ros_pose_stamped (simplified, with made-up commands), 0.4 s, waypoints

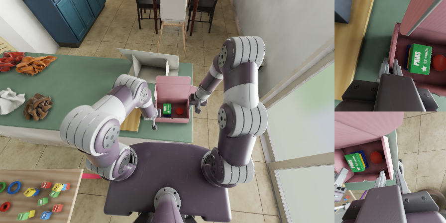R 419 -135 131, 6 13 -99, 1 -99 -13, 30. L 416 109 50, 50 0 -87, 1 -100 1, 14. Base. Head 3 62. Camera 6 4 839, 47 2 -88, 5 -100 0
right_pose: {position: {x: 0.4186, y: -0.1352, z: 0.1307}, orientation: {x: -0.998, y: -0.005, z: -0.029, w: 0.064}}
right_gripper: {position: 0.0299}
left_pose: {position: {x: 0.4162, y: 0.1090, z: 0.0501}, orientation: {x: 0.966, y: 0.005, z: 0.258, w: 0.004}}
left_gripper: {position: 0.0135}
base: {forward: 0.0000, left: 0.0000, turn_left: 0.000}
head: {pan: 0.051, tilt: 1.081}

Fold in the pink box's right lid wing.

right_pose: {position: {x: 0.4758, y: -0.1880, z: 0.1418}, orientation: {x: -0.979, y: -0.007, z: -0.082, w: 0.187}}
right_gripper: {position: 0.0000}
left_pose: {position: {x: 0.4172, y: 0.1079, z: 0.0503}, orientation: {x: 0.966, y: 0.004, z: 0.258, w: 0.003}}
left_gripper: {position: 0.0095}
base: {forward: 0.0000, left: -0.0002, turn_left: 0.000}
